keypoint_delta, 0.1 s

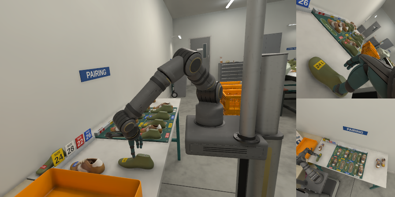R -88 385 596, 0 100 1, 25 -1 97, 58, tips 12 3 105, 17 74 105, 3 75 105. Base. Camera 464, -2 24 97, 100 9 0

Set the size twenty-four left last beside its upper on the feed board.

R499505501498501496500501505t500500500i500500500m500500500 B500500500
